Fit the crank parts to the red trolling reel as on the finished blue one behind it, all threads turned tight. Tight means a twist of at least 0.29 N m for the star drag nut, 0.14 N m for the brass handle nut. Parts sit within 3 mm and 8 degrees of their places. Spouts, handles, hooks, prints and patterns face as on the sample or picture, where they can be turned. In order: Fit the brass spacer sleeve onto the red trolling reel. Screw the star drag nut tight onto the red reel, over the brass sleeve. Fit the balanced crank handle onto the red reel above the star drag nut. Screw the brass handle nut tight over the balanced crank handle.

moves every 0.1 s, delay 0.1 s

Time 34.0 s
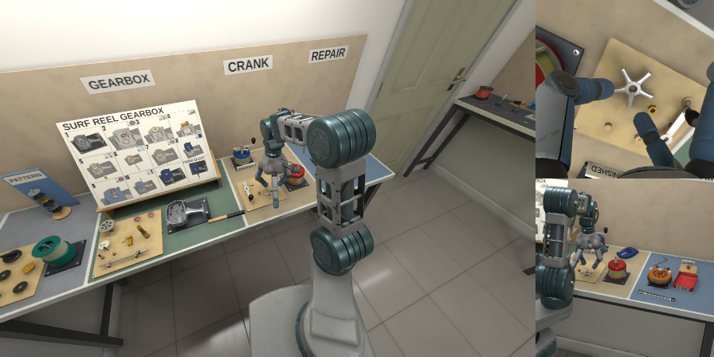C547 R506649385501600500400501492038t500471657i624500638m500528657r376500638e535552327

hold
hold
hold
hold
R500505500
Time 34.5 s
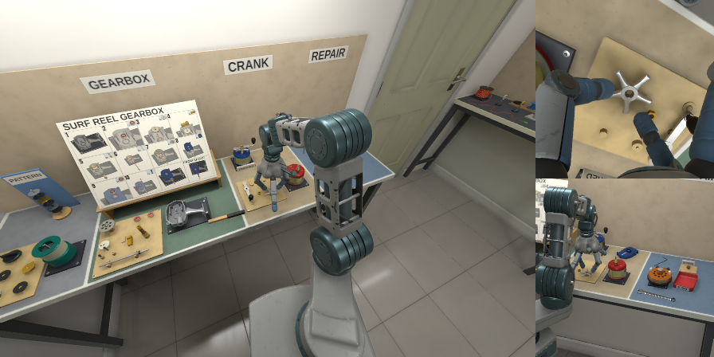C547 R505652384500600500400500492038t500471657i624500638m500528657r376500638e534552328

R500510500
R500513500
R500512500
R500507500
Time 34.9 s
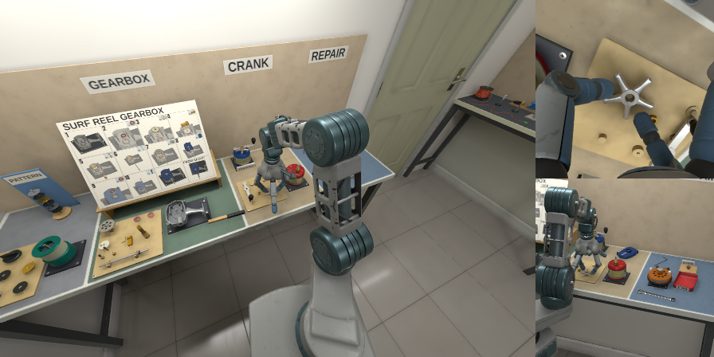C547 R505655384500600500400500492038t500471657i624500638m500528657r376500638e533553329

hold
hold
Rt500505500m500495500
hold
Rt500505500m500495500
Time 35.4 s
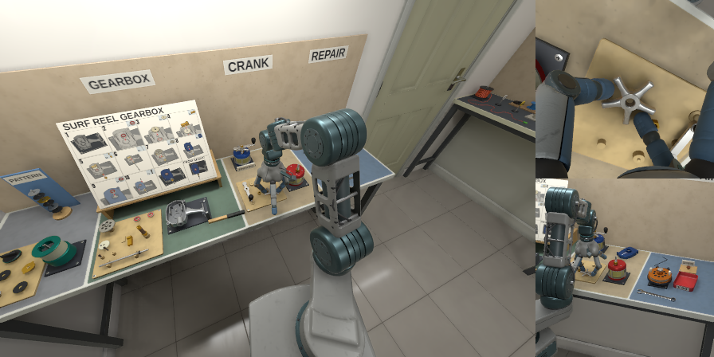C547 R505657385500600500400500492037t500472657i624500638m500528657r376500638e533553330

Rt500505500m500495500
Rt500505500m500495500
Rt500505500m500495500
Rt500503500m500498500
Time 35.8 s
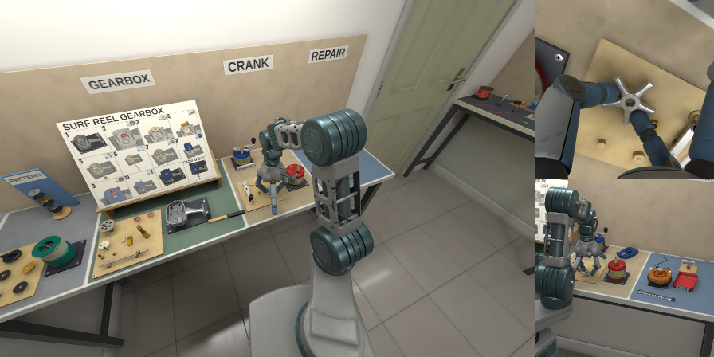C547 R505657385500600500400500492024t500479658i624500638m500522658r376500638e533553330

Rt500505497i499500501m500491496r501500501
Rt500509495i495500504m500485492r505500504
Rt500510494i493500506m500483490r507500506
Rt500508496i493500506m500486493r507500506
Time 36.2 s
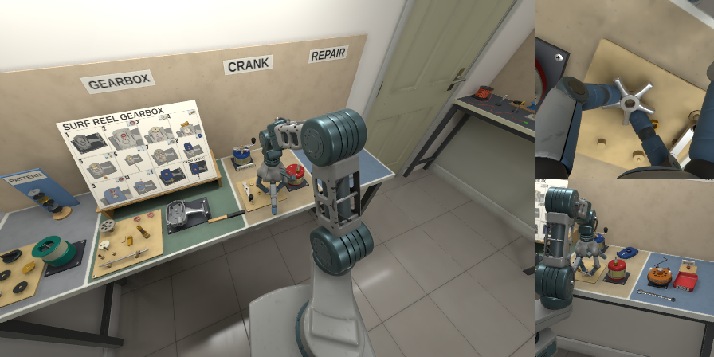C547 R505657385500600500400500492020t500481657i623500639m500520657r377500639e533553330

Ri493500505r507500505
Ri493500505r507500505
Ri493500505r507500505
R501498500i493500505r507500505
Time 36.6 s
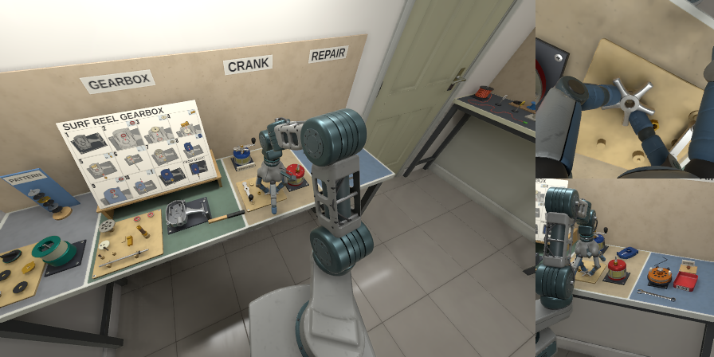C547 R505657384500600500400500492019t500481656i614500646m500519657r386500646e533553330

R500495500i493500505r507500505
R500493500i493500504r507500504
hold
hold
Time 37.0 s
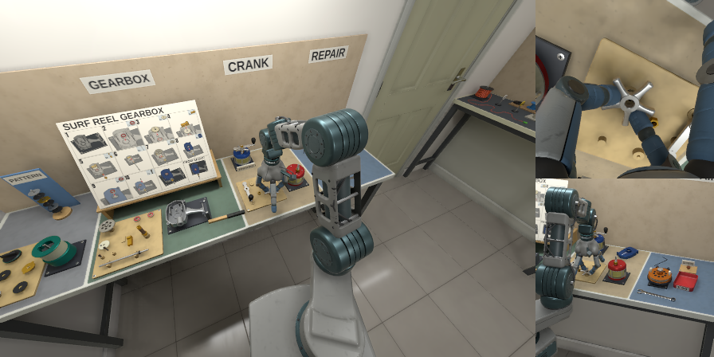C547 R505655385500600500400500492019t500481656i606500652m500519657r394500652e533553329

Ri496500502r504500502
Ri495500503r505500502
hold
R501494500500503500500i496500502r504500502
R502484501500510500500i499500500
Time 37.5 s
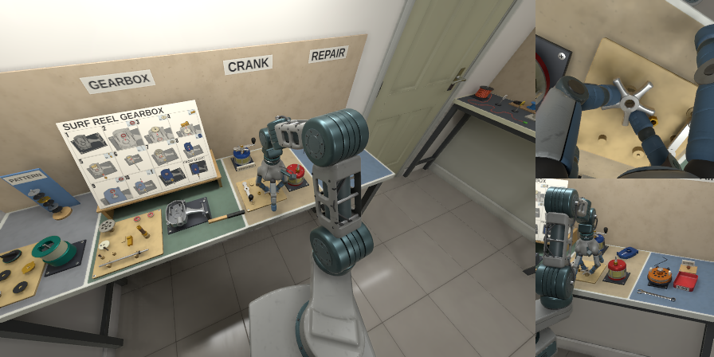C547 R505655384500600500400500492019t500481656i600500655m500519657r401500655e533553329

R504474503500518500500
R509468505500525500500t500508497i499500500m500485493
R515467508500530500500t500510495m500482491
R520469510500531500500t500512494m500479489
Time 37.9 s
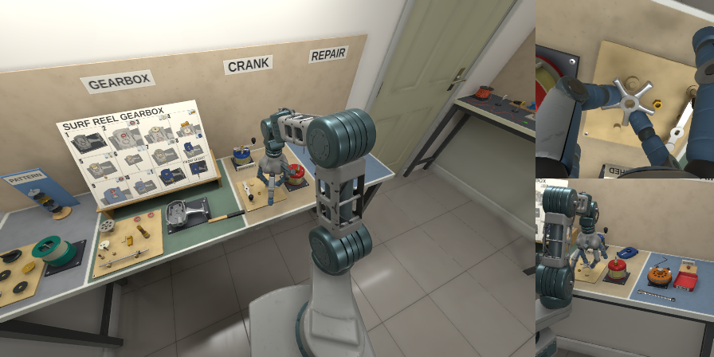C547 R507645386500600500401500516019t500481656i598500655m500519657r402500656e535551326

R524473513500531500500t500515492m500477487
R528477515500531500500t500516492m500475485
R530481516500531500500t500518491m500472483
R532485516500530500500
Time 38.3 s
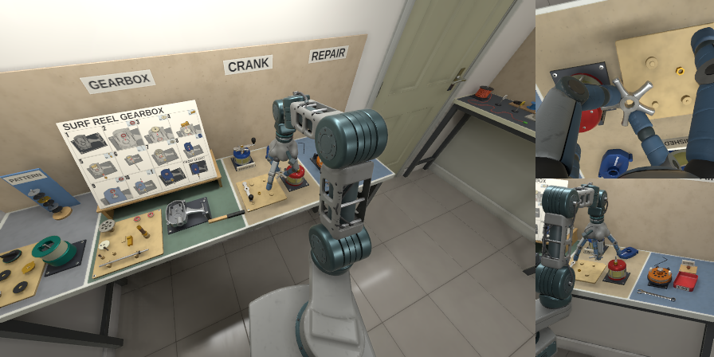C547 R517633391500600500419500558018t500482656i597500656m500518657r403500656e539550324

R531489516500529500500
R529493516500527500500
R524497513500522500500
R518501509500516500500
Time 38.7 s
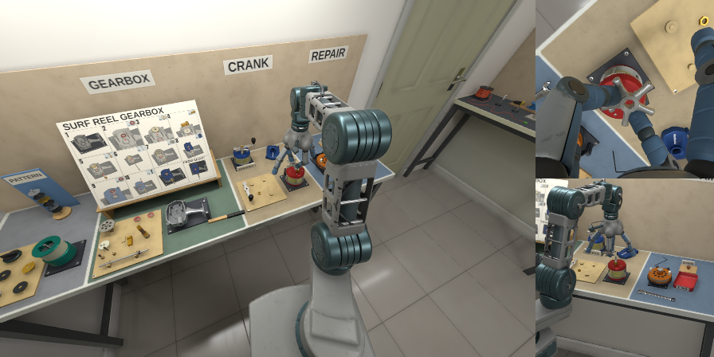C547 R530628397500600500451500587017t500482656i597500656m500518657r403500656e542551327

R511503505500510499500
R504502503500505499500t500515492m500475485
Rt500509496i499500501m500483491r501500500
Rt500506498m500487494
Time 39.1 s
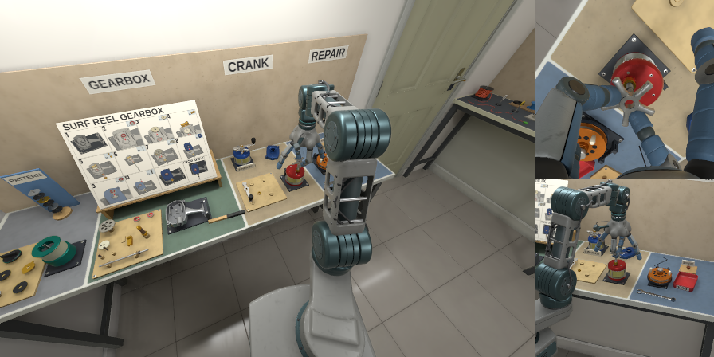C547 R535629400500600500466500594018t500482656i597500656m500518657r403500656e543551329

Rt500507497
hold
R500503500i501500499
R500505500
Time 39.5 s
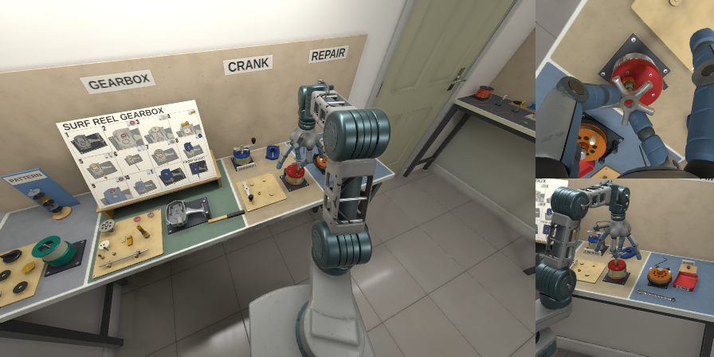C547 R535629400500600500466500594019t500481657i596500657m500519657r404500656e543551330

R500506500
R500506500
R500508500
R500509500
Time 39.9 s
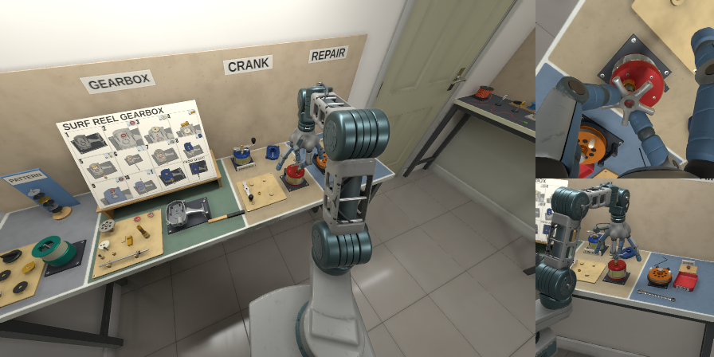C547 R535631400500600500466500594019t500481657i597500656m500519657r404500656e543552330

R500510500
R500509499
R500508500
R500505500
